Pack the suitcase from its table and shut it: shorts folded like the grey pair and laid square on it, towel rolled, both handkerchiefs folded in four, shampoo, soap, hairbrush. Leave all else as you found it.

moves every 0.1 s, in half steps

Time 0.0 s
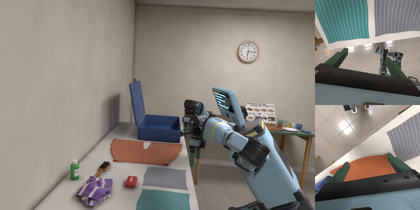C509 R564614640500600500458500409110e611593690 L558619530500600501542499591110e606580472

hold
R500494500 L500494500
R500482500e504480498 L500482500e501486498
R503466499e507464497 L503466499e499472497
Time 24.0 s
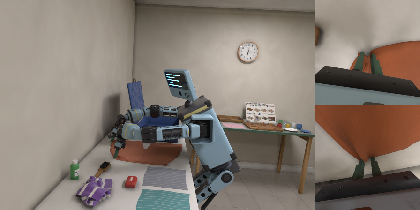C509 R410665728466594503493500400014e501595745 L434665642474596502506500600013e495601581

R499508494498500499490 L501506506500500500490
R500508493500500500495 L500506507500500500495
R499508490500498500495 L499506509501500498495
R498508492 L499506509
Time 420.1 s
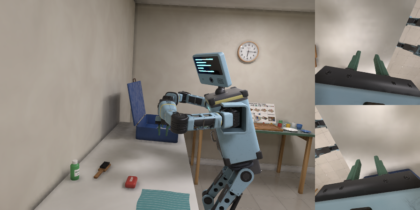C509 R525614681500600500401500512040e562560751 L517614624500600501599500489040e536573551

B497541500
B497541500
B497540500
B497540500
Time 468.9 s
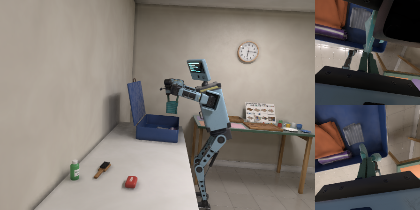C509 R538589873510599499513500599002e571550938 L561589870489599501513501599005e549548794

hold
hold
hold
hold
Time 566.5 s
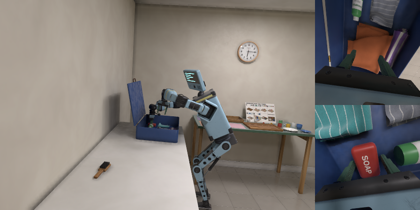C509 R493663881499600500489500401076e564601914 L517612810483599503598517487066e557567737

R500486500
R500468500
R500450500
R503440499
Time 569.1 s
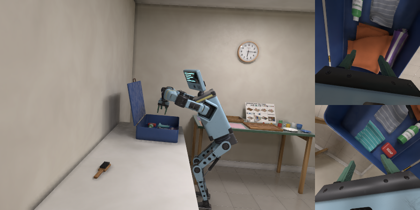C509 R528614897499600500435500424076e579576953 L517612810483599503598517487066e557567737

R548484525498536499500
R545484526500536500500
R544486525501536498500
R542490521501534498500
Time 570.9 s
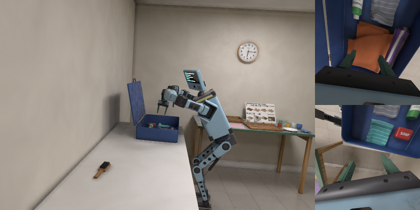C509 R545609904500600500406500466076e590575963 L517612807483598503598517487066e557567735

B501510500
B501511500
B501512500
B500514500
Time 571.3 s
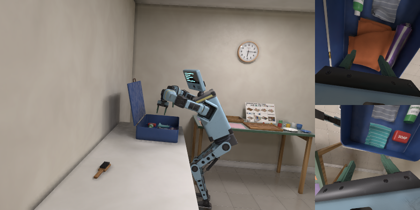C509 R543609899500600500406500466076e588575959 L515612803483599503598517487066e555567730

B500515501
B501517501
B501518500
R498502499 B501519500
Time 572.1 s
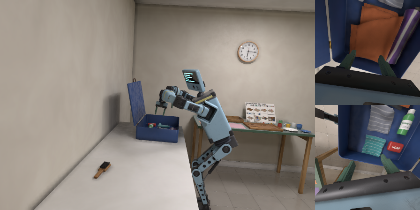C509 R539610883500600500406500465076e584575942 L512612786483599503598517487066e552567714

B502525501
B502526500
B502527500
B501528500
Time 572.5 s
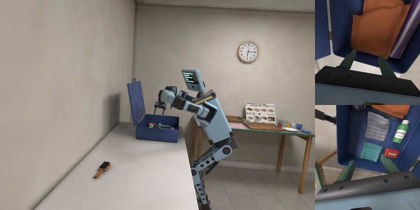C509 R536610872500600500406500465076e581575931 L509612775483599503598517487066e549567702

B501529501
B502530501
B502531500
B502532500
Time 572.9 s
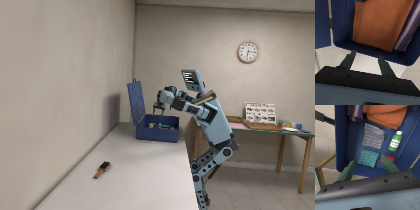C509 R533609859500600500406500465076e578575918 L506612762483599503598517487066e546567690

B502533500
B502534501
B502535501
B502536501
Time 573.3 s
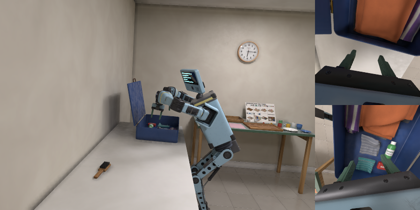C509 R530609844500600500406500465076e575575904 L503612747483599503598517488066e543567675

B503536500
B503536500
B502537500
B502538501
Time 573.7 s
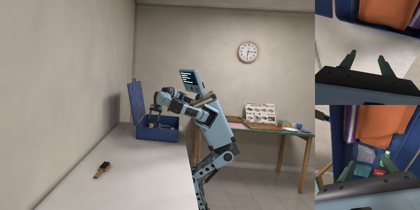C509 R526610828500600500406500465076e571575888 L499612732483599503598517488066e539567659

B502538501
B502539501
B503539500
B503540500
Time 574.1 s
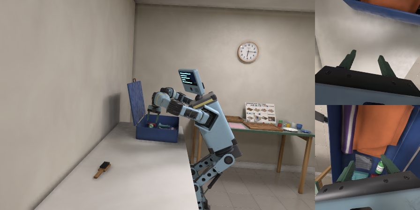C509 R522609811500600500406500465076e567575871 L495612715483599503598517488066e536567642

B502540500
B502540501
B503541501
B503541501
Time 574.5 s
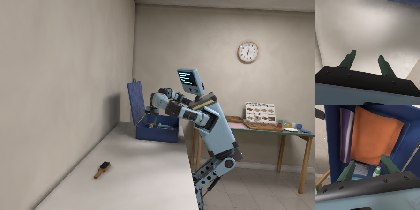C509 R518609794500600500407500464076e562575854 L491612697483598503598517488066e532567625

B502541500
B502541500
B503541500
B503542501
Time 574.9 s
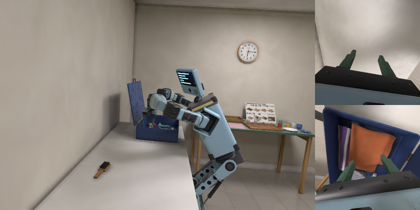C509 R514609776500600500407500464076e558575836 L487612679483598503598517488066e528567607

B502541501
B502541501
B503540500
B503540500
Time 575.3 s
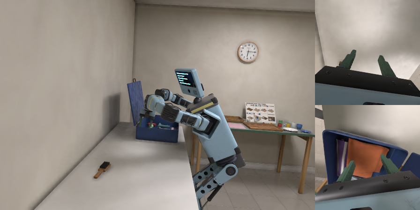C509 R510609758500600500407500464076e554575818 L483612661483598503598517488066e524567589

B502541501
B502540501
B503540500
B503539500
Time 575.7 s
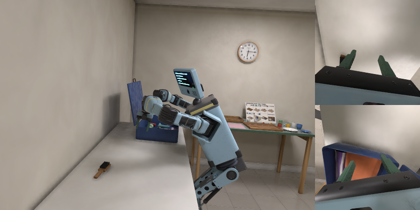C509 R506609741500600500407500464076e549575801 L479612644483598503598517488066e520567572

B502539501
B502539501
B502538500
B502537500
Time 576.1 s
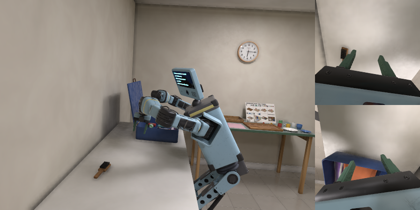C509 R502609724500600500407500464076e546575784 L475612627483598503598517489066e516567555

B502536501
B503536501
B503536500
B502535500
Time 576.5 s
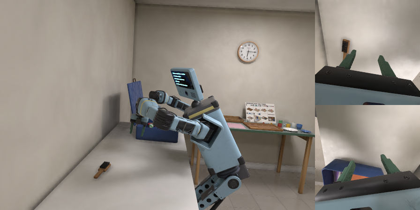C509 R498609708500600500407500464076e542575769 L472612611483599503598517489066e513567540

B502534501
B502532501
B502532500
B502531500
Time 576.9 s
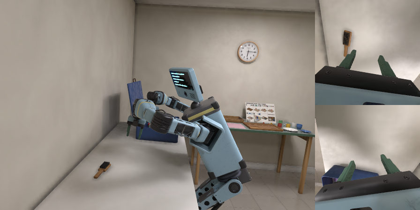C509 R495609694500600500407500464076e538575754 L469612597483599503598517489066e510567525

B502530500
B502530501
B501528501
B501527500
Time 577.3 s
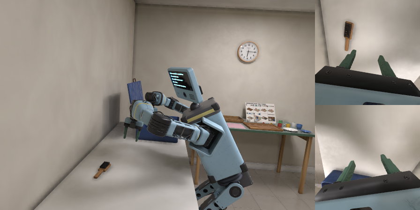C509 R492609681500600500407500463076e535575742 L466612584483599503598517489066e507567512

B502526500
B502525500
B501524501
B501523500
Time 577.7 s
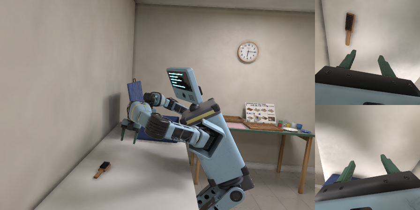C509 R489610670500600500407500463076e533575731 L463612573483599503598517489066e505567501

B501521500
B502520500
B502519501
B501518501
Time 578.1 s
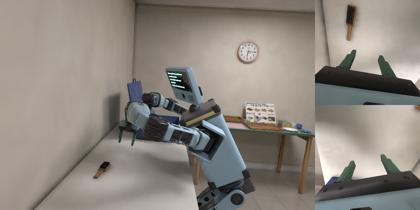C509 R487609661500600500407500463076e531575722 L461612564483599503598517489066e503567493

B501517500
B501515500
B501514500
B500513500
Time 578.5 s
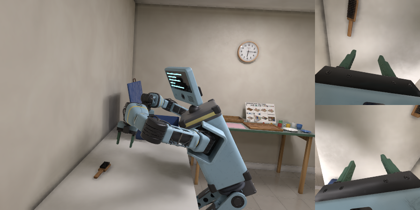C509 R486609654500600500407500463076e529575715 L460612557483599503598517489066e502567486

B500511500
B501509500
B501508500
B500507500
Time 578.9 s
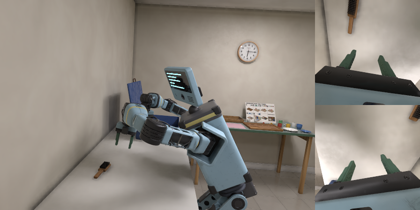C509 R485609650500600500407500463076e528575711 L459612553483599503598517489066e501567481

B500506500
B500505500
hold
B500501500
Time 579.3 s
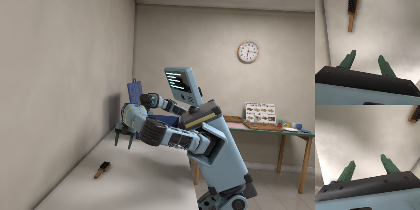C509 R484609648500600500407500463076e528575709 L459612551483599503598517489066e501567479

hold
hold
hold
L490504515500500500495
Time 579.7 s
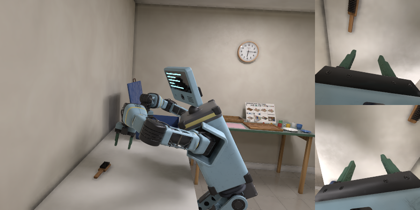C509 R484609648500600500407500463076e528575709 L459612551483598503598517489065e501567479

L478510533
L463518552499500497500
L452522561
L448528564499500497500
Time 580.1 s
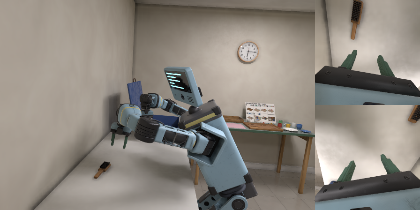C509 R484609648500600500407500463076e528575709 L450616563485599502598515489061e494568490

L448532559
L449534555498500499500e474508567
L448536549
L447538544499500497500
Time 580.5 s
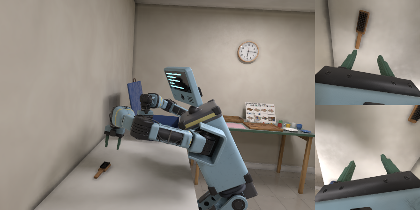C509 R484609648500600500407500463076e528575709 L439624575487599501598513489061e487571506

L444544540
L444548537501498496500
L444554533501498496500
L446558531501498496500
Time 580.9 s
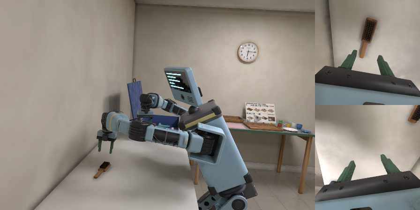C509 R484609648500600500407500463076e528575709 L427635583491600501599509490061e483579522

L446558526499498497500
L455550520499500497500
L468538512
L483520503500498500500
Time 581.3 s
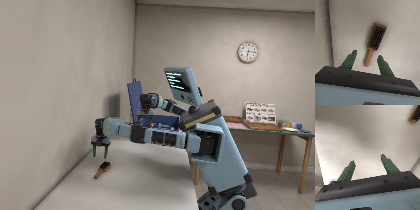C509 R484609648500600500407500463076e528575709 L419644587493600501599507490061e483587538

hold
hold
hold
hold
hold
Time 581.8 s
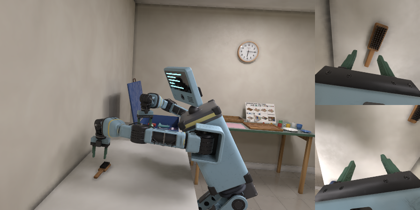C509 R484609648500600500407500463076e528575709 L418644587493600501599507491061e483588539

L503508492498502499495
L508518484499504497500
L514530476499506494494
L516538472500506493500e496512466
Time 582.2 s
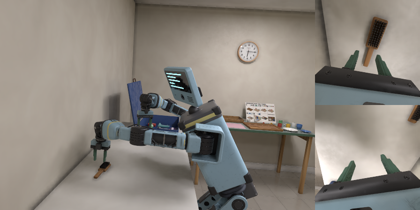C509 R484609648500600500407500463076e528575709 L420649583496600500599504488050e483589535

L516546477500506493500e497516476
L511548483500506493500e499522490
L507550493
L503550495
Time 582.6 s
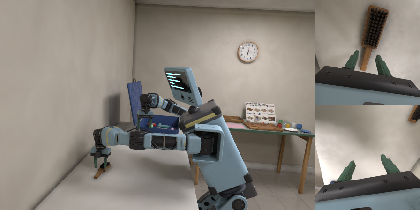C509 R484609648500600500407500463076e528575709 L422660580500600500599500485050e483594532

L502542497
L499530497
L500516500
hold
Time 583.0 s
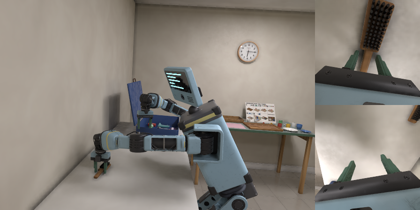C509 R484609648500600500407500463076e528575709 L422666579500600500599500485050e483598532

hold
hold
L500500500500500500493
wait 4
L500500500500500500493
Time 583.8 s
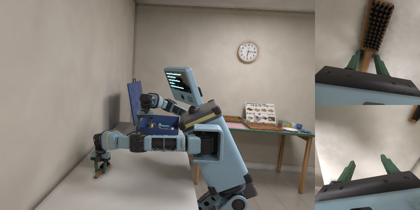C509 R484609648500600500407500463076e528575709 L422666579500600500599500485043e483598532

hold
L500500500500500500493
hold
L500500500500500500493
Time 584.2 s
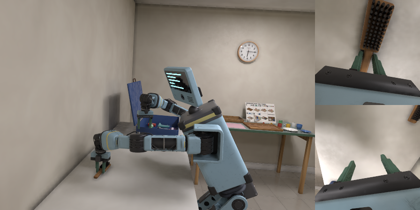C509 R484609648500600500407500463076e528575709 L422666579500600500599500485029e483598532

hold
L500500500500500500493
hold
hold
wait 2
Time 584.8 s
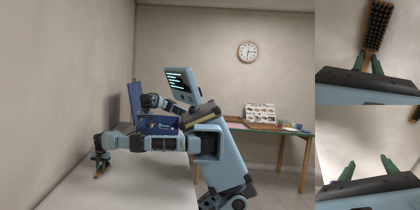C509 R484609648500600500407500463076e528575709 L422666579500600500599500485023e483598532

L503482499
L504464498
L504456498
L506458499
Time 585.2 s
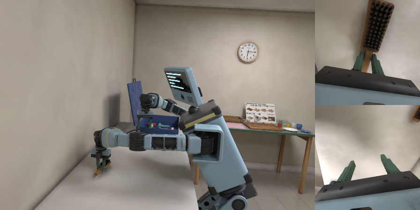C509 R484609648500600500407500463076e528575709 L423659579500600500599500485023e482595530

L506458502
L504460501
L503476499e499480497
L503492499
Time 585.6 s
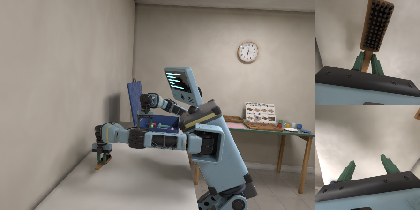C509 R484609648500600500407500463076e528575709 L424652579500600500599500485023e482590528

hold
hold
R501500506 L512482501
R502500511 L525460502
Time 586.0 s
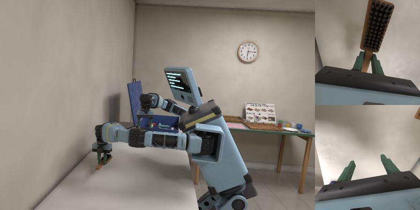C509 R484610648500600500407500463076e528575709 L425651579500600500599500485023e482589526

R505500518 L541438503
R506500523 L555428503
R507500526 L563428503
R508500527 L568432507
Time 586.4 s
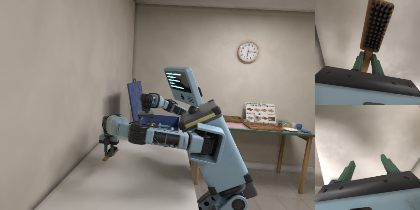C509 R485610653500600500407500463076e531576712 L436636580499600500599501485023e483581517

R508500527 L571442509
R508500527 L573450510499500497500e511460476
R507500529 L575458510e511462481
R507500529 L579462512499500494500e509474482
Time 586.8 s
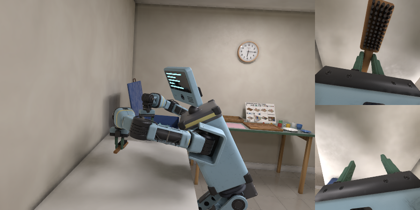C509 R487610659500600500407500463076e535577716 L452625581500600500599500485023e486572511

R509500530 L584468515e508478488
R509500530 L588470516499500494500e508476491
R510500531 L593474516499498494500e507480493
R509498530 L590478520501498496500e506478502
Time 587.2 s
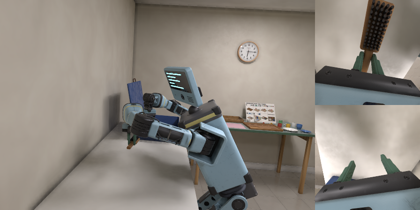C509 R489609666500600500407500463076e540578719 L471619584503600499599497485023e487568509

R507500526 L577486518501500496500
R505500521 L557494512
L530498506499500497500
hold
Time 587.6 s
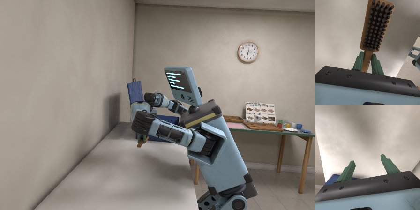C509 R490609670500600500407500463076e543578721 L484617587504600499599496486023e488565510

hold
hold
hold
hold
B500498500
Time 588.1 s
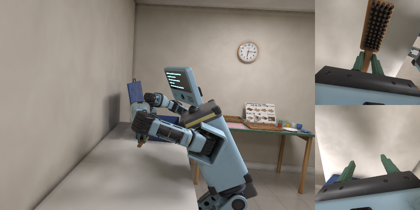C509 R490609670500600500407500463076e543578721 L484617587505600499599495486023e488565510

B500496500
B500495500
B499494500
B499493500
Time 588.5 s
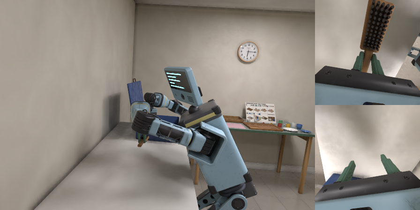C509 R491609672500600500407500463076e544578723 L484617589505600499599495486023e488565512

L502498501 B500492500
B500490500
R499502502 L499500502 B499489500
B499488500
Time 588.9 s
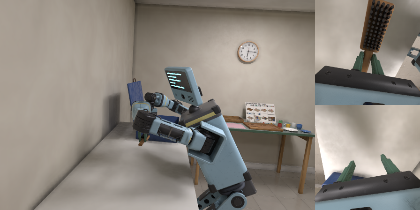C509 R492610677500600500407500463076e545578727 L485617594505600499599495486023e489565516

B499486500
B499484500
B499484500
B499483500
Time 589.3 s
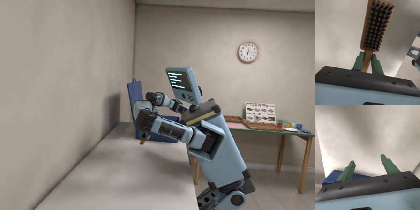C509 R493610684500600500407500463076e546578734 L487617601505600499599495486023e491565523

B499481500
B499480500
B499479499
B499478499
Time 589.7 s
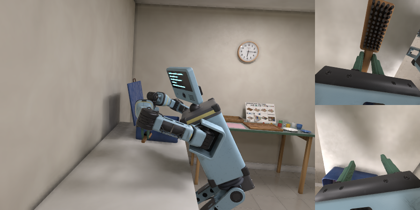C509 R495609692500600500407500463076e548578742 L489617610505600499599495486023e492565531

B498477500
B498476500
B499475500
B499474500
